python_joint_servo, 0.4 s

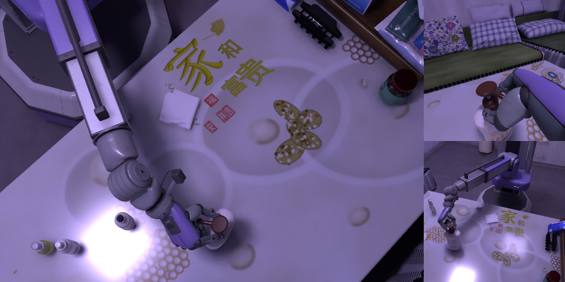R joints 22 94 156 37 -48 14, 816 -170 172, 40 60 -69, 83 -55 0, 8, tips 18 26 121, 17 67 123, 7 32 74, -8 28 67, -16 30 57. Torso joints 206. Camera 876 -251 1249, -19 19 -96, 70 71 0
arm.servo_j([0.385, 1.638, 0.156, 0.642, -0.845, 0.250])
arm.gripper.move(0.008)
arm.move_thumb(0.018, 0.026, 0.121)
arm.move_index(0.017, 0.067, 0.123)
arm.move_middle(0.007, 0.032, 0.074)
arm.move_ring(-0.008, 0.028, 0.067)
arm.move_little(-0.016, 0.030, 0.057)
torso.move(0.206)

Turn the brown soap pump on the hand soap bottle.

arm.servo_j([0.268, 1.633, 0.118, 0.043, -0.653, 0.991])
arm.gripper.move(0.000)
arm.move_thumb(0.019, 0.058, 0.108)
arm.move_index(0.021, 0.032, 0.110)
arm.move_middle(0.007, 0.031, 0.071)
arm.move_ring(-0.008, 0.028, 0.063)
arm.move_little(-0.016, 0.031, 0.057)
